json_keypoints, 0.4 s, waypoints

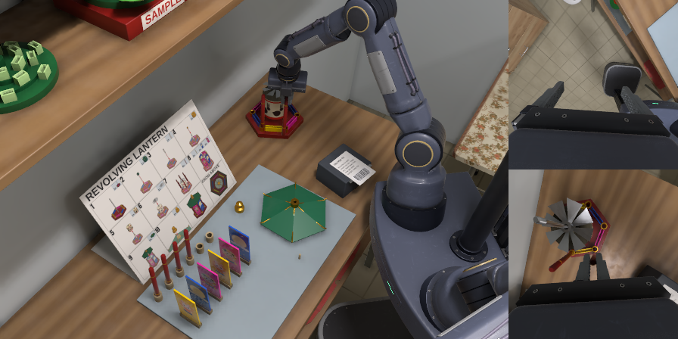R 303 -590 154, -6 -21 -98, -95 30 0, 11. L 372 429 373, 0 0 -100, 0 -100 0, 110. Base. Camera 603 616 1257, -11 -64 -76, -99 15 1
{"right": {"points": [310.7, -565.3, 271.3, 317.9, -594.5, 154.1, 288.7, -585.4, 154.0]}, "left": {"points": [371.9, 429.1, 493.2, 371.7, 363.9, 373.3, 371.7, 493.9, 373.1]}, "base": [0.0, 0.0, 0.000]}

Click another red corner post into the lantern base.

{"right": {"points": [310.7, -564.3, 273.6, 313.2, -591.3, 156.2, 293.7, -585.2, 156.2]}, "left": {"points": [373.1, 427.1, 494.1, 372.9, 362.1, 374.1, 372.9, 492.1, 374.1]}, "base": [0.0, -0.1, 0.001]}
